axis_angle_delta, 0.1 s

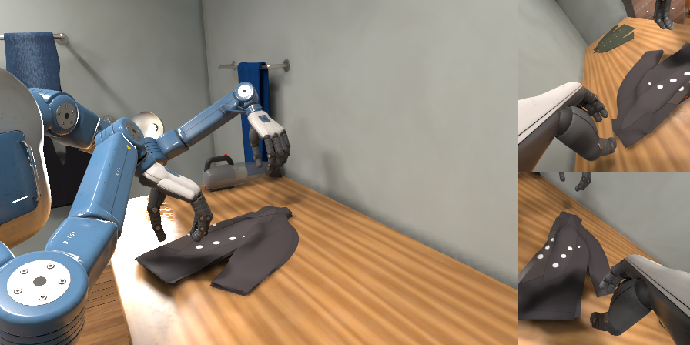R 424 258 151, -6 -5 -100, 78 62 -8, 60, tips 21 26 177, 29 107 178, 6 107 178, -18 108 173, -39 111 155. L 488 780 186, 1 -1 -100, -82 57 -2, 50, tips 21 -31 177, 29 -103 177, 6 -102 178, -18 -103 173, -39 -105 155. Camera 932 -525 572, -32 90 -29, 94 32 -5

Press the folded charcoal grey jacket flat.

right position: -0.8 -0.9 -1.4; thumb: 0.0 0.1 0.0; index: 0.0 0.0 0.0; middle: 0.0 0.0 0.0; ring: 0.0 0.0 0.0; little: 0.0 0.0 0.0
left position: 0.0 0.0 0.0; thumb: 0.0 0.0 0.0; index: 0.0 0.0 0.0; middle: 0.0 0.0 0.0; ring: 0.0 0.0 0.0; little: 0.0 0.0 0.0
